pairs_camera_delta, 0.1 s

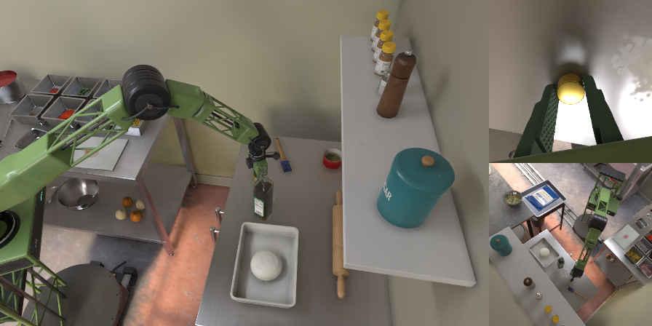R 57 63 1445, 4 66 75, 35 70 -63, 31. Camera 1141, -4 -66 -75

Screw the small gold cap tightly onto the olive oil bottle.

position x=+0 y=-5 z=-6 grip=-31
